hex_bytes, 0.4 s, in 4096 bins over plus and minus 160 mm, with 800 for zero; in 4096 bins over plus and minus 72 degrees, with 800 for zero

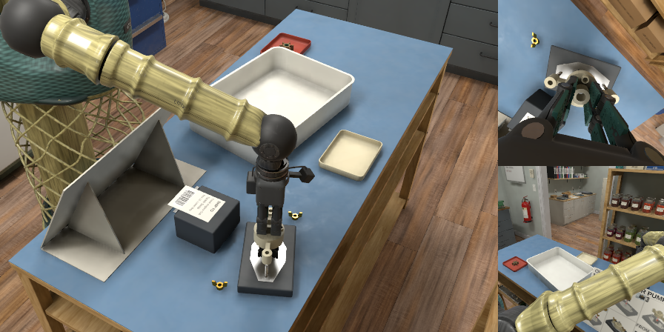R 47 855 780, 0 100 0, -10 0 -99, 23. Base. Camera 989, 0 67 75, 100 0 0

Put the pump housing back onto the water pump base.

8068098377FF80080DFFF800800800
